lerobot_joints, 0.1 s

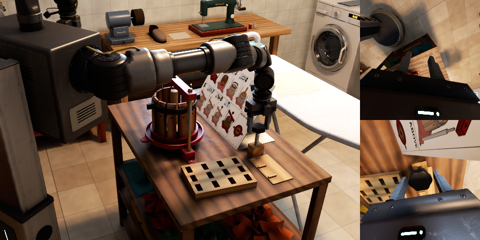R joints 93 34 -127 51 -63 23 -125, 626 -472 925, 0 -1 -100, 83 -55 0, 66. L joints 133 42 -123 121 -72 25 -90, 451 312 1147, 0 0 -100, 96 29 0, 44. Torso joints 804. Base. Camera -596 -897 1681, 73 47 -50, 54 -84 1
{"right_j1.pos": 93.3, "right_j2.pos": 34.2, "right_j3.pos": -127.0, "right_j4.pos": 50.9, "right_j5.pos": -63.5, "right_j6.pos": 23.2, "right_j7.pos": -125.1, "right_grip.pos": 60, "left_j1.pos": 132.7, "left_j2.pos": 42.4, "left_j3.pos": -123.5, "left_j4.pos": 120.6, "left_j5.pos": -72.3, "left_j6.pos": 24.6, "left_j7.pos": -90.2, "left_grip.pos": 40, "t1.pos": 803.5, "forward.pos": 0.0, "left.pos": 0.0, "turn_left.pos": 0.0}

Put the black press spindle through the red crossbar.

{"right_j1.pos": 91.5, "right_j2.pos": 33.9, "right_j3.pos": -126.9, "right_j4.pos": 50.1, "right_j5.pos": -62.0, "right_j6.pos": 22.8, "right_j7.pos": -124.9, "right_grip.pos": 60, "left_j1.pos": 132.7, "left_j2.pos": 42.4, "left_j3.pos": -123.5, "left_j4.pos": 120.7, "left_j5.pos": -72.3, "left_j6.pos": 24.6, "left_j7.pos": -90.2, "left_grip.pos": 40, "t1.pos": 803.6, "forward.pos": 0.0, "left.pos": 0.0, "turn_left.pos": 0.0}
